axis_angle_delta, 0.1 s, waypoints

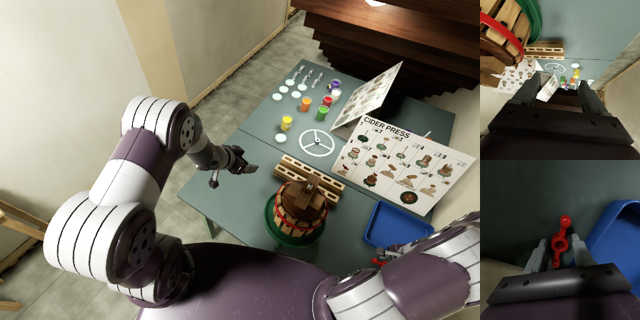R 279 -499 29, -1 0 -100, 99 17 0, 46. L 466 78 294, 52 -42 -74, 62 79 -1, 74. Base. Camera 13 11 969, 56 11 -82, 19 -98 0

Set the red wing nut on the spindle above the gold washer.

right position: 0.0 0.0 -0.7; rotation: 0.89 -0.36 -0.27 0.3
left position: 0.0 0.1 0.0; rotation: -0.40 -0.52 -0.75 0.7
base: 0.0 0.0 0.0
